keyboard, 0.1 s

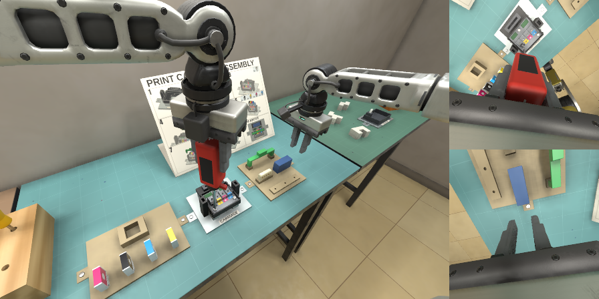R 231 372 455, 1 100 0, -54 0 84, 25. L -24 247 259, 0 100 0, 90 -1 -44, 42. Base. Camera 453, 0 65 76, 100 0 0

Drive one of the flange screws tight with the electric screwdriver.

L> d8 r8 w6 x10
